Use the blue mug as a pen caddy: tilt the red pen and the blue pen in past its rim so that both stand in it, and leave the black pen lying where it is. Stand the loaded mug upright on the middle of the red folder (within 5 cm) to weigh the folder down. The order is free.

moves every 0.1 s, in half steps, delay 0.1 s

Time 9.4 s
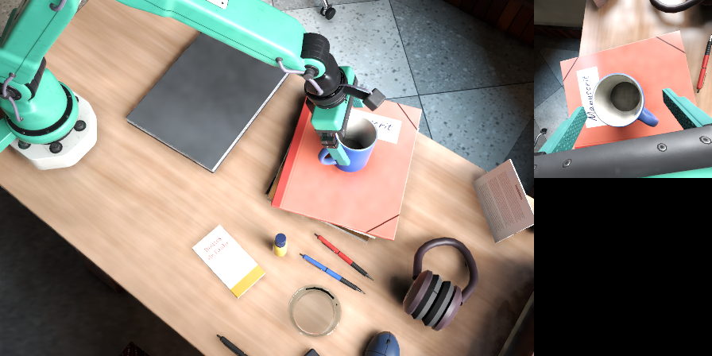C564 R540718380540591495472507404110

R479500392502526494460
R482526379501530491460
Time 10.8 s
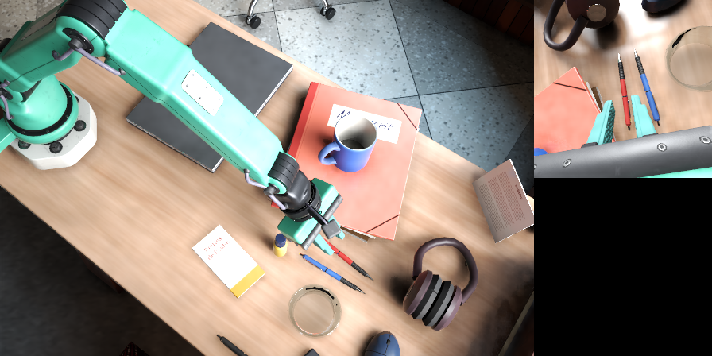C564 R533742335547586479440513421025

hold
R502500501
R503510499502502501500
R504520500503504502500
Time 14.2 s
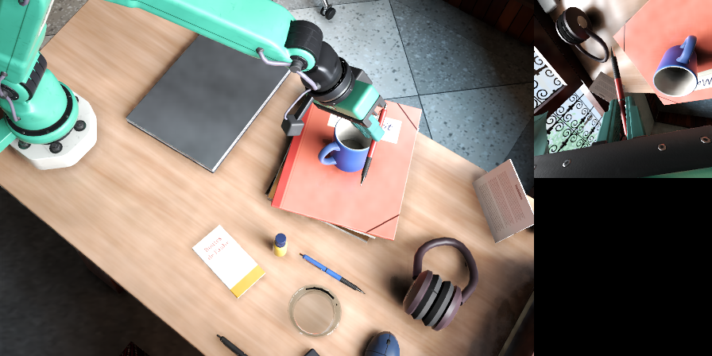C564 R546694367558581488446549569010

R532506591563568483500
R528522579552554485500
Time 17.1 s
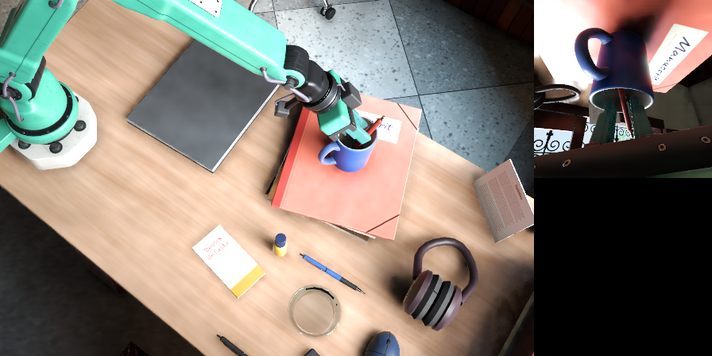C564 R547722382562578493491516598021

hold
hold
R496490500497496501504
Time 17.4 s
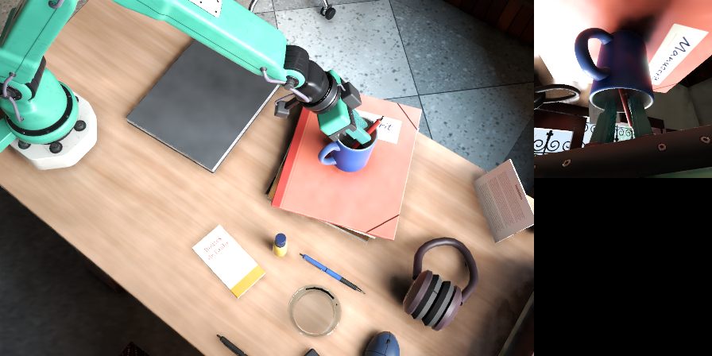C564 R547722382562578493491516598021

R488478500492488502500
R478466491480474506500
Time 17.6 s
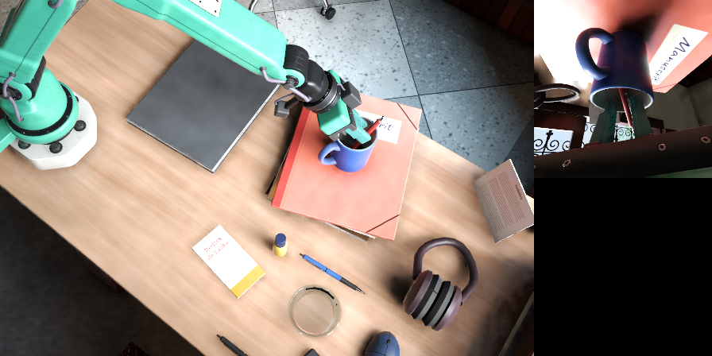C564 R547721382562578493489517598021

R468462480466460512500
R463470458452444517500
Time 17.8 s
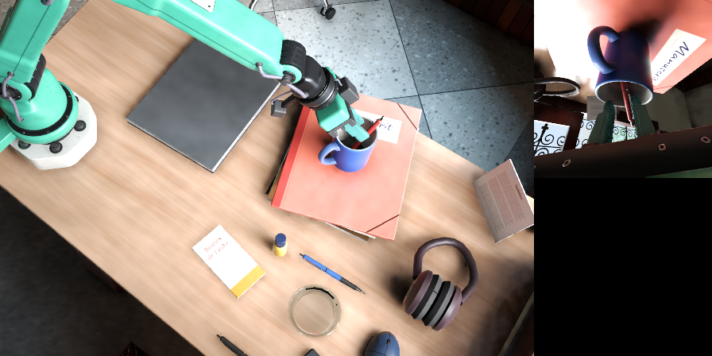C564 R545718381561579493481524595025

R461484438442432520500
R464506418438424523500
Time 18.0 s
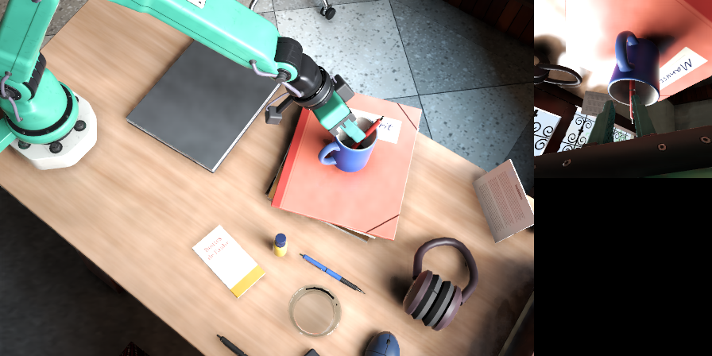C564 R541715378559580491464536586025

R467524410439420525500
R469540407440418528500
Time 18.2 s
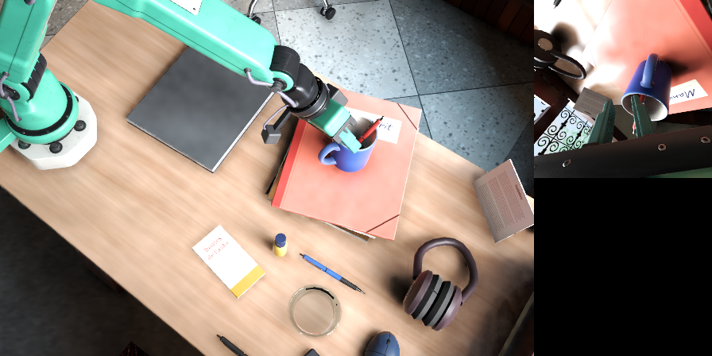C564 R538716371555583489443547567025

R469548407441416529500
R471554408444414528500
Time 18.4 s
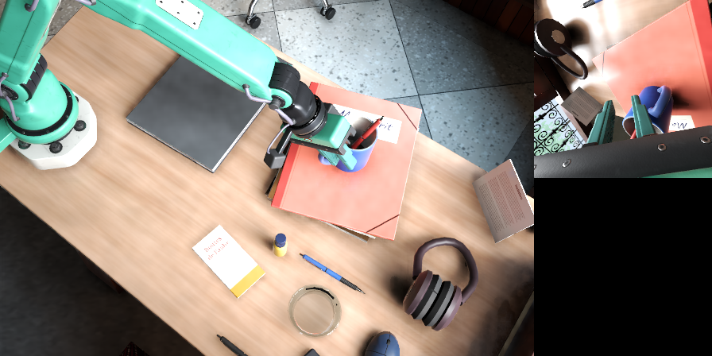C564 R535719363551585487425551542025

R472556409449412529500
R471560411450412530500
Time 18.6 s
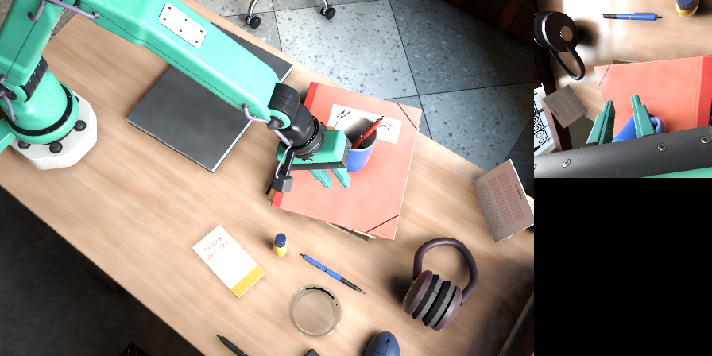C564 R533724355547587485413548512025

R470560412454410532500
R470560412456410532500
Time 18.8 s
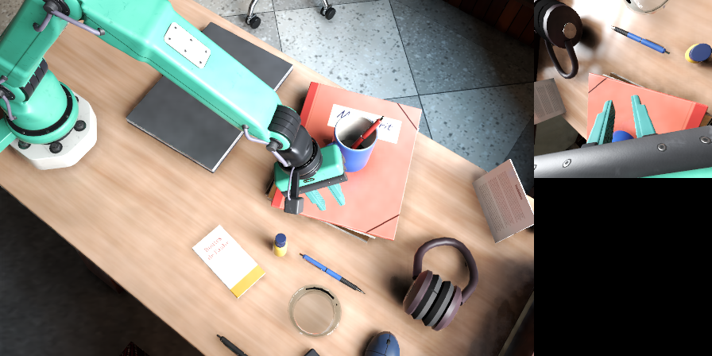C564 R530729348542589484410540482025

R473556416460412529500
R475554420466416528500
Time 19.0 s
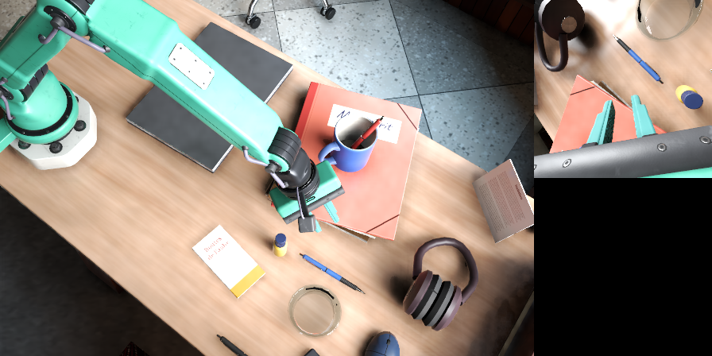C564 R528735340538591484415527454025

R480542435473430523500
R483532452481448519500
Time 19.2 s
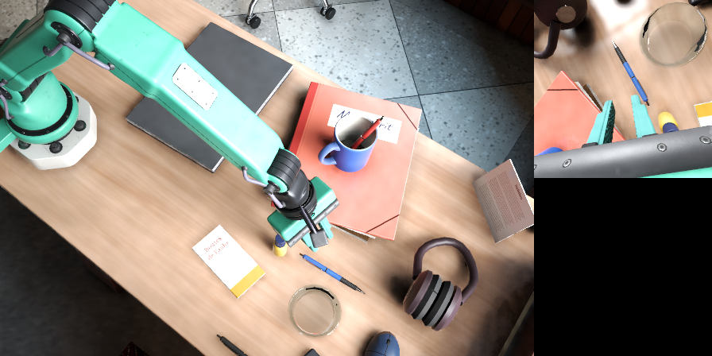C564 R526739333534592483428514432025

R491518473489470510500
R494508487495486504500
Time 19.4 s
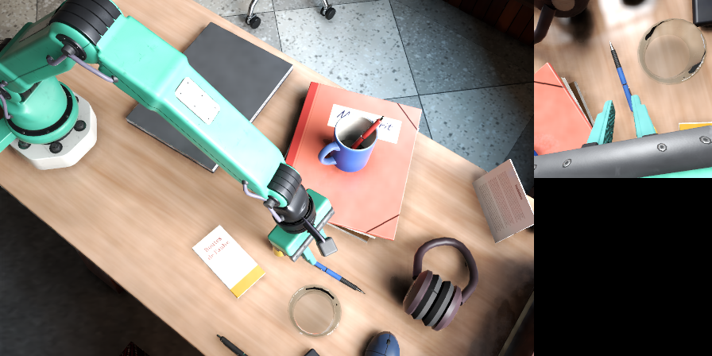C564 R524742330532593483438507422025

hold
R498500499
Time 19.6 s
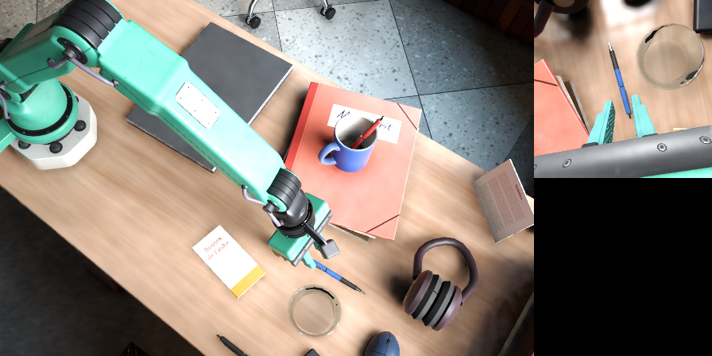C564 R524742329531593483441505419025

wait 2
R503506499
R503518499
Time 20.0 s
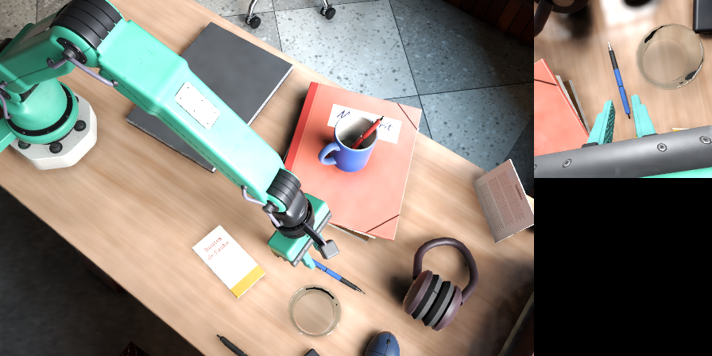C564 R524742329531593483441505419025

R503532499
R504542498
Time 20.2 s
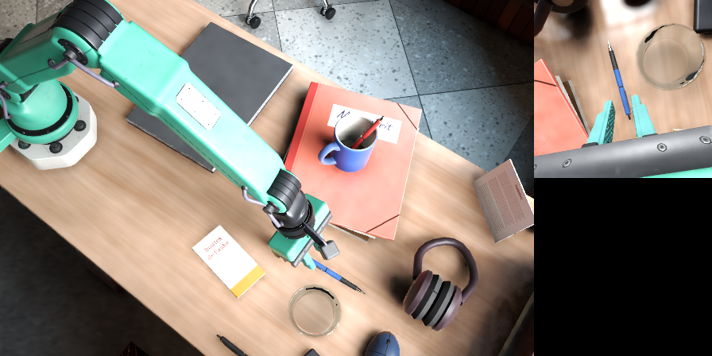C564 R524743329531593483441505419025

R504542498
R504536498
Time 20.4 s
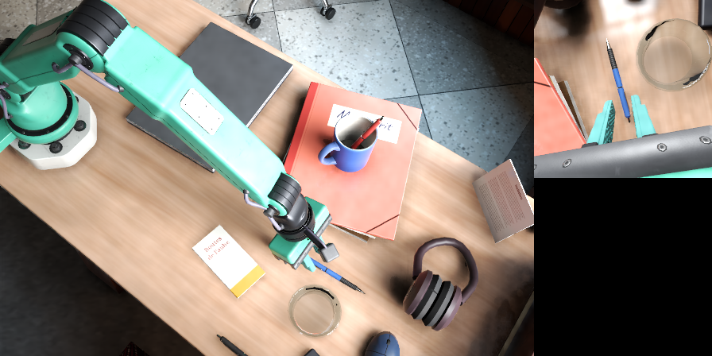C564 R525747328531593483441505419025

R503522499
hold
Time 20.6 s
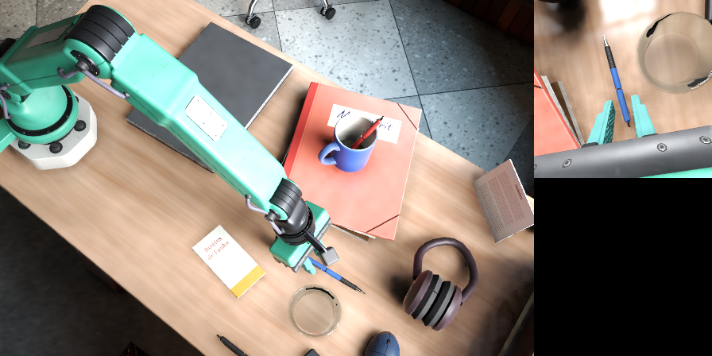C564 R525750328531593483441505419025

hold
R500500500500500500475
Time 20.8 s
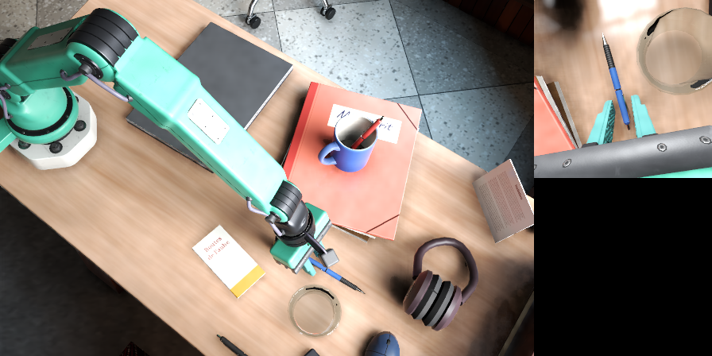C564 R525752328531593483441505419025

hold
hold
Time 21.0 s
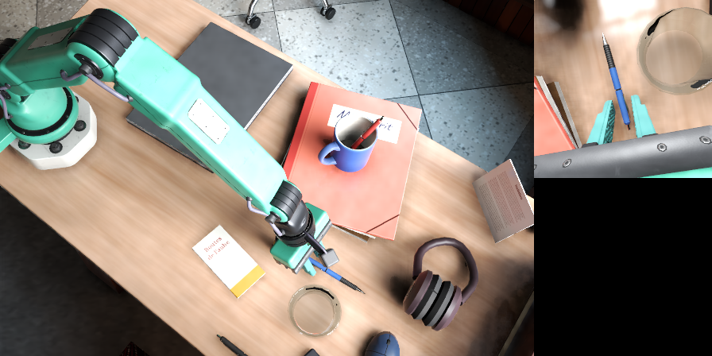C564 R525752328531593483441505419024

hold
hold
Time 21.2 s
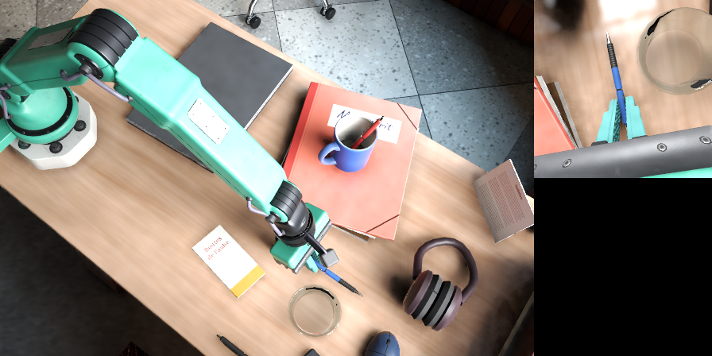C564 R525752328531594483441505419010

hold
R500490500501504498500
R500478504503512495500
R501454513507528488500
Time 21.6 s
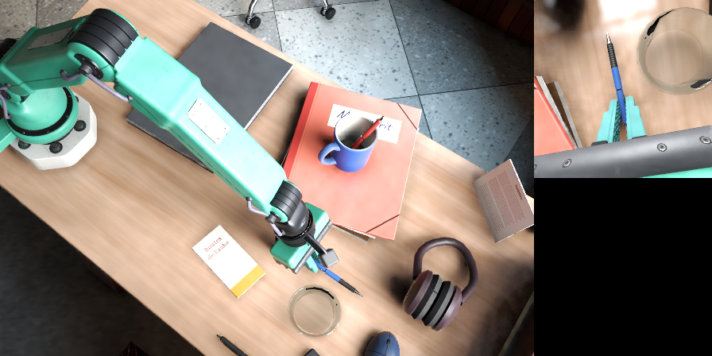C564 R525751328531593483441506420010

R507436523515546481500
R516416538522564473500
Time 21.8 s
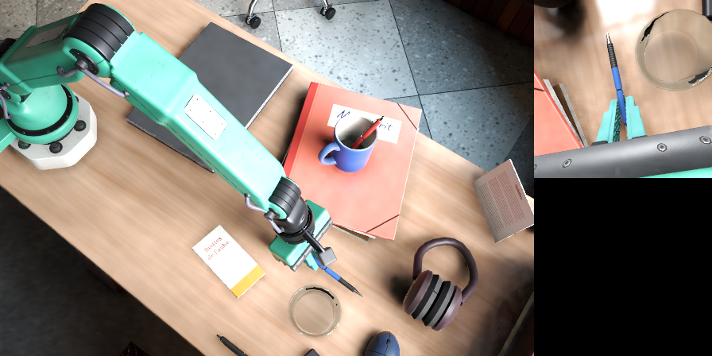C564 R525748329533593483436508424010

R522408552530578467500
R530406561536586461500
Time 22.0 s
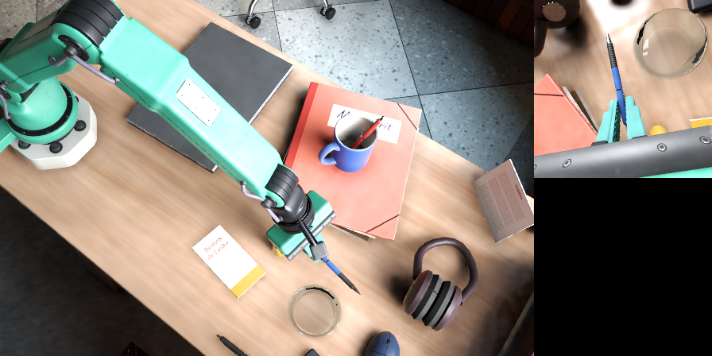C564 R526742332536591482424517437010

R531408567543588459500
R534408569546586458500
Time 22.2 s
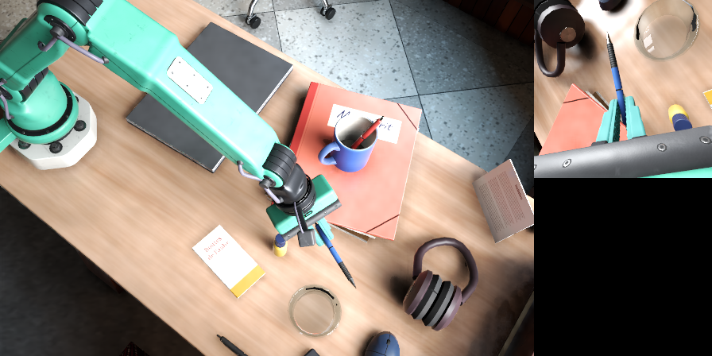C564 R528733337542589481414532460010

R533408571550584458500
R535408572555582459500
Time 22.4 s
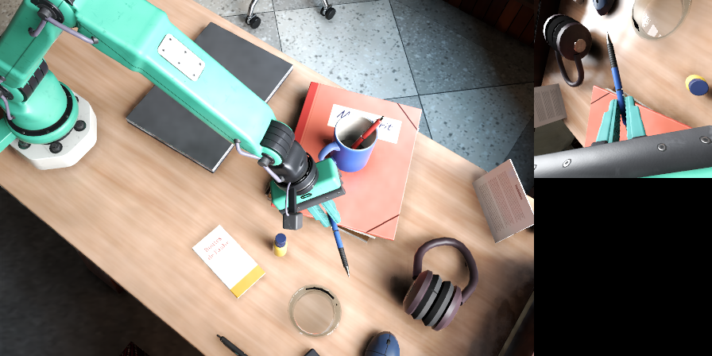C564 R531725342548585480412547488010

R533408571557580458500
R533408571562578459500
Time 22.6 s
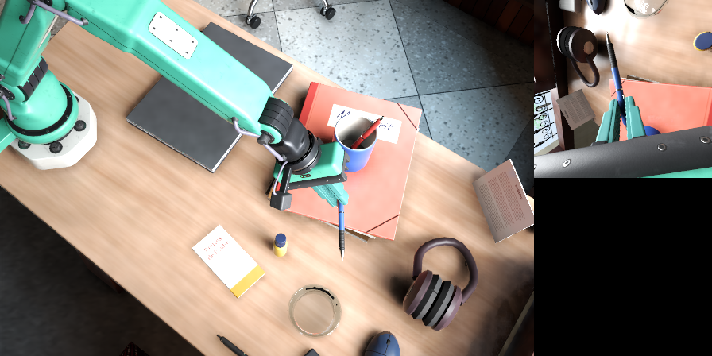C564 R534717348554582481420557518010

R534408574566576459500
R534414576571572460500
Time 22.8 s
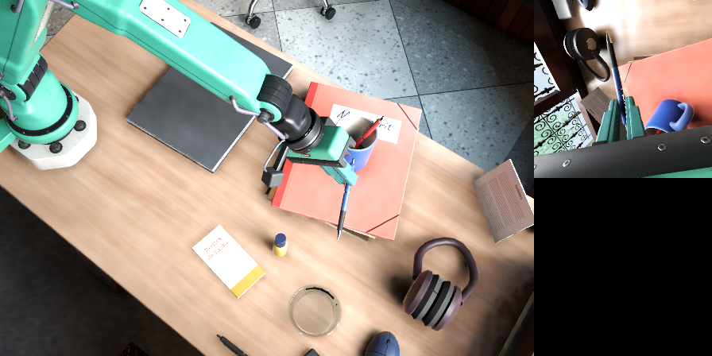C564 R537709354560578481435561546010

R537418580572570461500
R540430587577566461500
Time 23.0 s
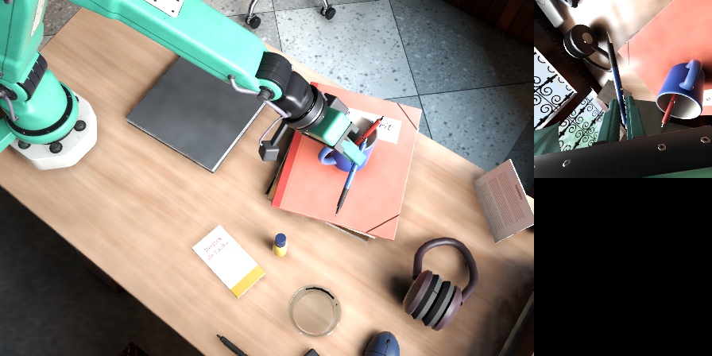C564 R540701360565574483455556570010

R540442594580562463500
R536460589578554467500
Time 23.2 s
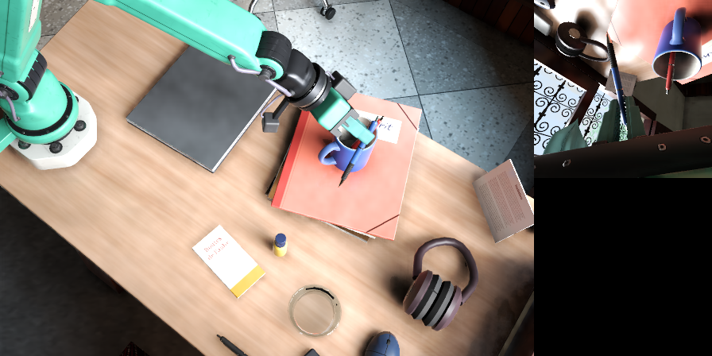C564 R543695367571569485477542588010

R529480578569546473500
R520498558555534480500
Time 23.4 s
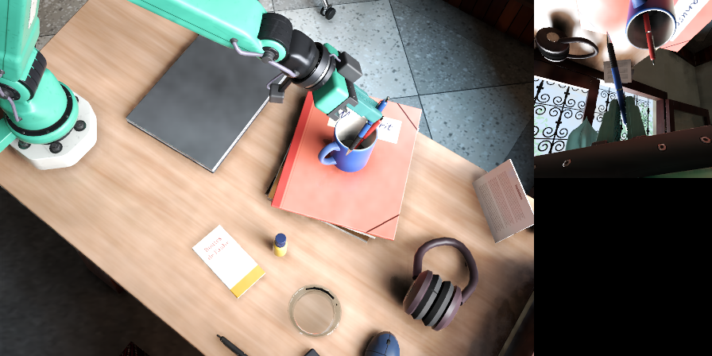C564 R547690375576564488497521598010

R511510535536522488500
R505512518521512492500
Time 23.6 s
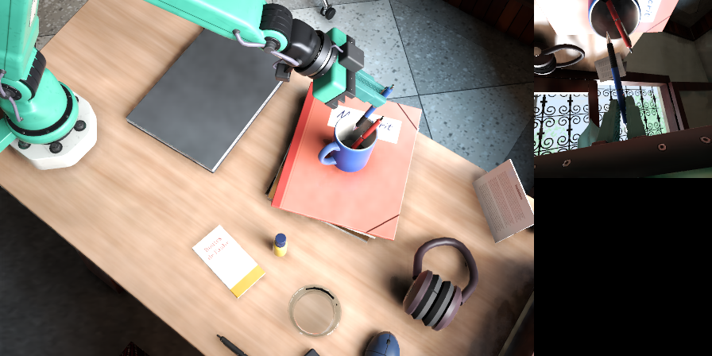C564 R549690381579561491510502599010

hold
R501504503
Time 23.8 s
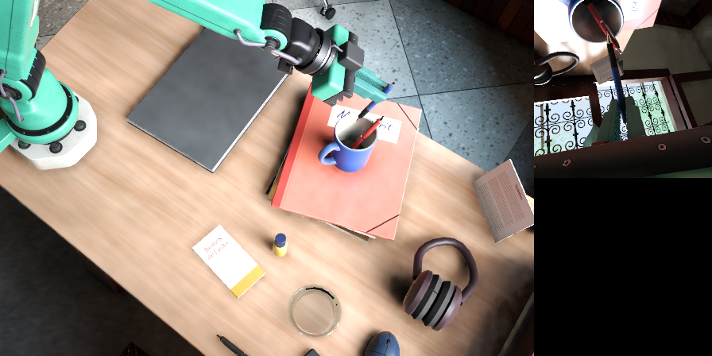C564 R549691383580559492515494599010

hold
hold
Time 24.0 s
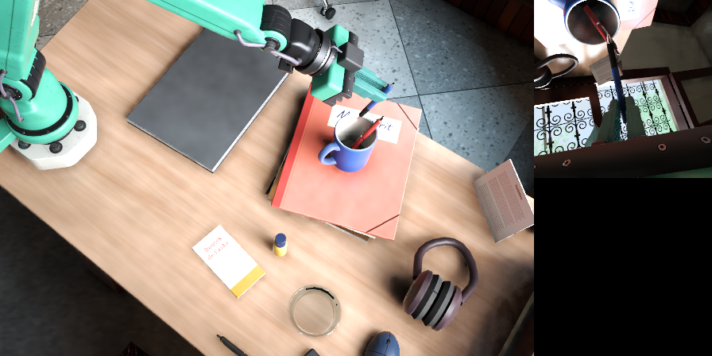C564 R550691383581559492515493599010

R498508499
R497518501
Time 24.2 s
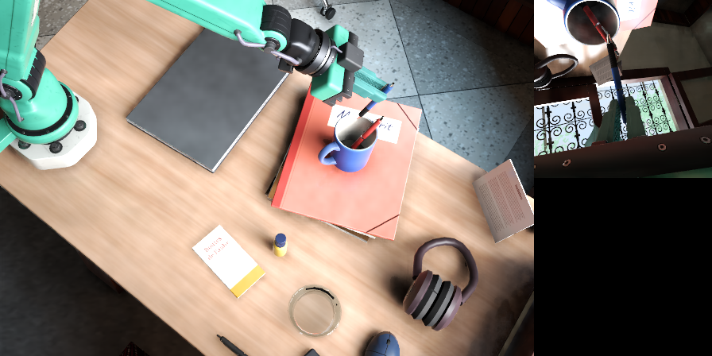C564 R550691383580559492515493599010

R494536501
R493552503
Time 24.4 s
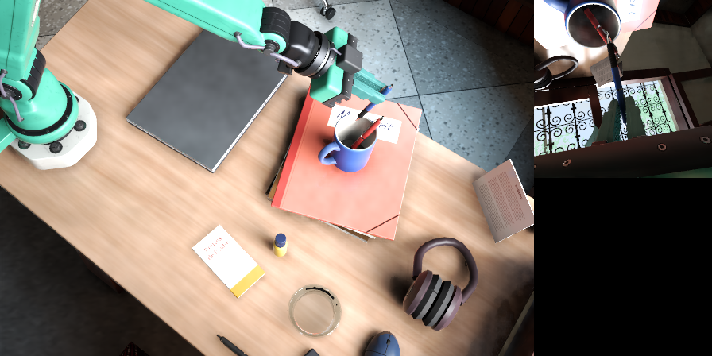C564 R549693383580559492515493599010

R491568504
R490580505
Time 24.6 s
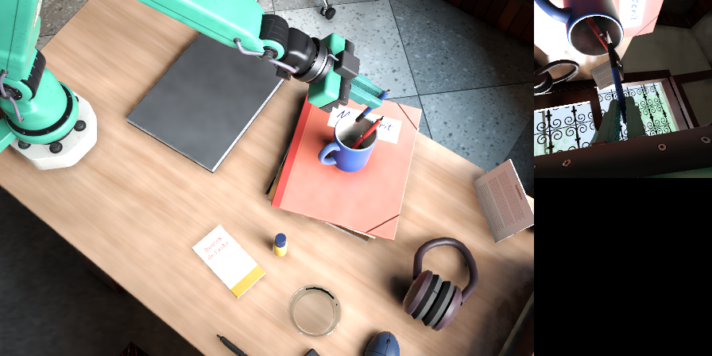C564 R549698383580559492515493599010

R490582505
R491576504
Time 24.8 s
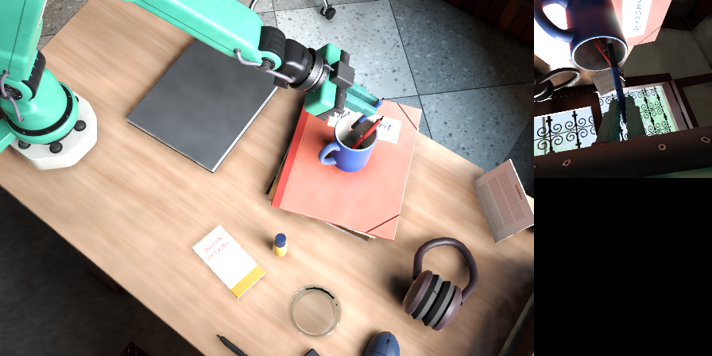C564 R548705384581559492515493599010

R491562504
R493548503
